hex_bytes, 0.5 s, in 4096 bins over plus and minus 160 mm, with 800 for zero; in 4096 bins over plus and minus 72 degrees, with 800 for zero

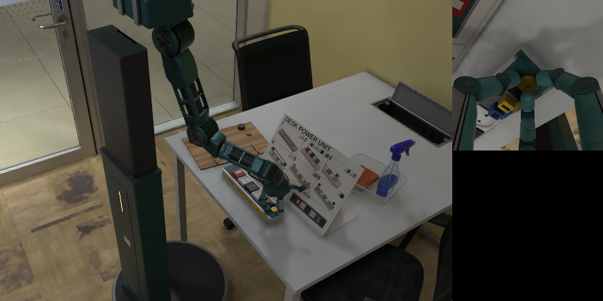R 212 1268 1261, 0 100 1, -65 1 -76, 23, tips 0 -20 151, 18 10 152, -16 9 152. Base. Camera 1323, 2 62 78, 100 -2 0

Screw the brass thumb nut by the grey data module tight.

7FF803744800800800FFF8008907C073577F7908CB78678A800800800
